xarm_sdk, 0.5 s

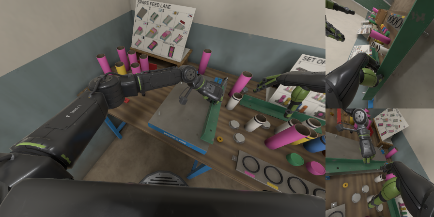R 364 -350 295, 0 0 -100, 91 42 -1, 96, tips 15 -12 123, 21 106 124, 4 106 125, -13 107 122, -28 104 102. L 478 -226 142, 28 -34 -90, 44 88 -20, 0, tips 15 -40 123, 23 -52 125, 6 -53 126, -9 -37 58, -21 -40 53. Base. Head 3 55. Camera 96 0 611, 57 3 -82, 5 -100 0
right.set_servo_cartesian([364.2, -350.1, 295.3, -179.7, 0.0, 115.1])
right.set_gripper_position(850)
right.move_thumb(15.0, -12.1, 123.0)
right.move_index(21.1, 105.7, 124.2)
right.move_middle(4.0, 106.4, 125.3)
right.move_ring(-12.5, 106.8, 121.6)
right.move_little(-28.2, 104.4, 102.2)
left.set_servo_cartesian([478.2, -225.7, 141.7, -167.4, 23.3, 158.6])
left.set_gripper_position(0)
left.move_thumb(14.6, -40.3, 123.4)
left.move_index(23.4, -52.4, 125.4)
left.move_middle(6.0, -53.1, 126.2)
left.move_ring(-9.4, -37.3, 58.4)
left.move_little(-21.0, -39.8, 53.1)
base.move(0.0, 0.0, 0.0)
head.move(2.9, 54.9)

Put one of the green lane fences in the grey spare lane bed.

right.set_servo_cartesian([364.1, -350.1, 295.5, -179.7, 0.0, 115.1])
right.move_thumb(14.9, -12.0, 123.1)
right.move_index(21.1, 105.6, 124.3)
right.move_middle(3.9, 106.3, 125.3)
right.move_ring(-12.6, 106.7, 121.6)
right.move_little(-28.2, 104.3, 102.2)
left.set_servo_cartesian([474.2, -224.9, 133.2, -162.7, 24.7, 158.3])
left.set_gripper_position(5)
left.move_thumb(20.4, -75.0, 103.1)
left.move_index(18.7, -32.9, 115.6)
left.move_middle(4.4, -33.6, 113.4)
left.move_ring(-9.5, -37.2, 58.2)
left.move_little(-20.6, -39.6, 53.7)
base.move(0.1, 0.1, 0.0)
